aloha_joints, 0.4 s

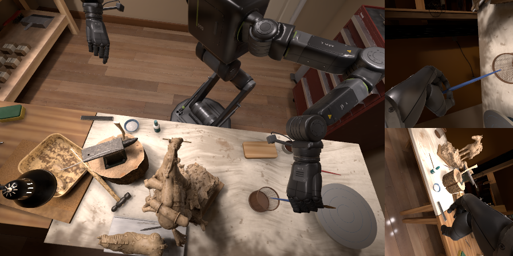R joints 87 61 -77 110 95 -58 -36, 480 -199 211, 32 -7 -95, 22 98 0, 21, tips 15 22 124, 15 73 125, 7 43 74, -10 40 66, -22 39 60. L joints 72 113 -75 116 34 -59 18, 305 697 248, -11 78 -62, -99 -17 -4, 0, tips 18 -35 106, 19 -54 109, 7 -44 66, -10 -42 60, -22 -40 54. Torso joints 289. Camera 613 511 785, -34 -33 -88, -77 63 6
[1.265, 1.976, -1.316, 2.016, 0.592, -1.022, 0.308, 0.00, 0.018, -0.035, 0.106, 0.019, -0.054, 0.109, 0.007, -0.044, 0.066, -0.010, -0.042, 0.060, -0.022, -0.040, 0.054, 1.522, 1.070, -1.349, 1.920, 1.651, -1.009, -0.631, 0.22, 0.015, 0.022, 0.124, 0.015, 0.073, 0.125, 0.007, 0.043, 0.074, -0.010, 0.040, 0.066, -0.022, 0.039, 0.060, 0.289]

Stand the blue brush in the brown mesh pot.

[1.264, 1.930, -1.517, 1.991, 0.409, -0.950, 0.511, 0.00, 0.019, -0.038, 0.105, 0.019, -0.051, 0.107, 0.006, -0.044, 0.066, -0.010, -0.042, 0.060, -0.022, -0.040, 0.054, 1.524, 1.070, -1.347, 1.921, 1.652, -1.012, -0.630, 0.22, 0.015, 0.022, 0.124, 0.015, 0.072, 0.125, 0.006, 0.043, 0.074, -0.010, 0.040, 0.066, -0.022, 0.039, 0.060, 0.287]
